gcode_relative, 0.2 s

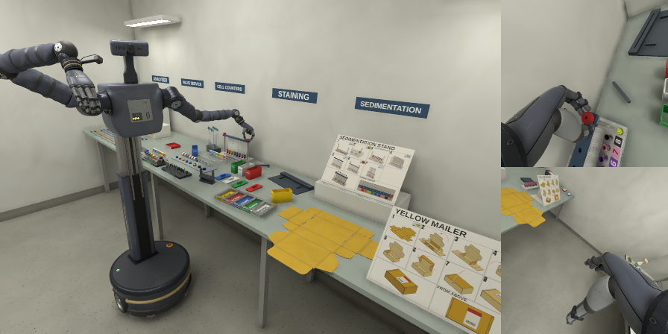R 425 -331 600, 0 0 -100, 100 0 0, 96, tips 15 -12 123, 21 106 124, 4 106 125, -13 107 122, -28 104 102. L 101 852 201, 0 0 -100, -67 -74 0, 23, tips 16 -26 125, 25 -66 125, 6 -64 125, -10 -41 56, -22 -42 51. Base. Camera 1573 -670 777, -64 68 -36, 72 69 2

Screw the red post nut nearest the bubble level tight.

T2 G91 G1 X0.7 Y-0.6 Z-0.3 A0.1 B0.0 C17.8 S26.8
T2 M100 (thumb) 0.3 1.4 -1.1
T2 M100 (index) -0.1 0.5 -1.0
